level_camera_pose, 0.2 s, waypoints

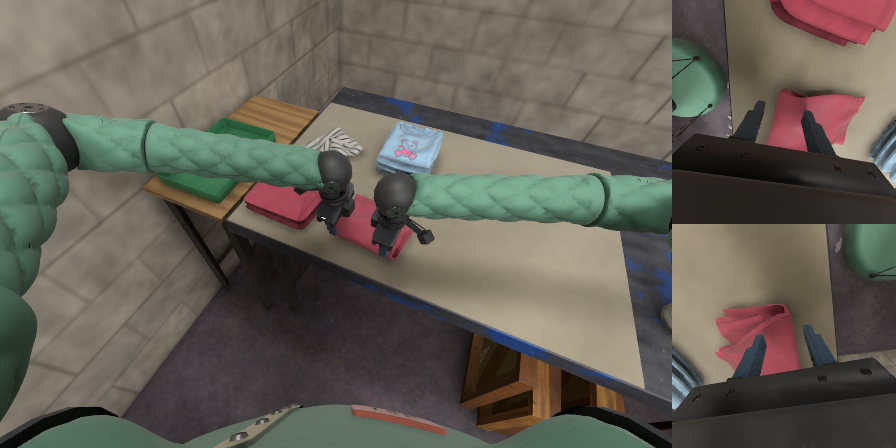R 133 624 425, 8 99 14, -47 16 -87, 53. L 6 624 492, 8 99 14, 47 -16 87, 52. Base. Head 0 52. Camera 1521, 0 79 61, 100 0 0
R533656356508599514453516413053 L502656373508599514547484587052 B500500500 E500500

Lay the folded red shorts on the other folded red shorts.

R533661356 L502660373
